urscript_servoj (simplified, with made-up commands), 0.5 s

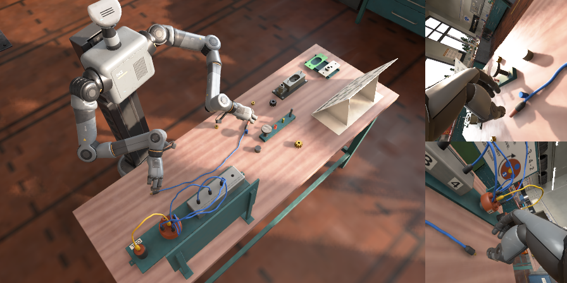R joints 11 35 -37 117 -18 -113 65, 477 -292 965, -12 -41 -91, 77 -62 17, 33, tips 17 22 124, 26 72 124, 6 72 124, -13 40 67. L joints 44 56 -67 102 13 -86 74, 612 281 946, 0 45 -89, -95 -27 -14, 32, tips 17 -23 124, 26 -71 125, 6 -71 125, -13 -41 67. Torso joints 735. Base. Camera 1113 -618 2282, -35 42 -83, 79 61 -3
right: servoj([0.1903, 0.6081, -0.6383, 2.0384, -0.3136, -1.9745, 1.1262])
right: rq_move(168)
right: set_thumb([0.017, 0.022, 0.124])
right: set_index([0.026, 0.072, 0.124])
right: set_middle([0.006, 0.072, 0.124])
right: set_ring([-0.013, 0.040, 0.067])
left: servoj([0.7696, 0.9691, -1.1771, 1.7864, 0.2352, -1.5095, 1.2838])
left: rq_move(171)
left: set_thumb([0.017, -0.023, 0.124])
left: set_index([0.026, -0.071, 0.125])
left: set_middle([0.006, -0.071, 0.125])
left: set_ring([-0.013, -0.041, 0.067])
set_torso([0.735])
set_base([0.000, 0.000, 0.0000])

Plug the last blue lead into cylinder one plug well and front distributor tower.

right: servoj([0.1675, 0.6119, -0.6842, 1.9591, -0.3190, -1.9141, 1.1186])
right: rq_move(169)
right: set_index([0.026, 0.072, 0.125])
right: set_ring([-0.013, 0.041, 0.067])
left: servoj([0.7555, 0.9270, -1.2100, 1.7269, 0.1932, -1.4950, 1.2967])
left: set_index([0.025, -0.071, 0.125])
left: set_ring([-0.013, -0.040, 0.066])
set_base([0.000, 0.000, 0.0002])
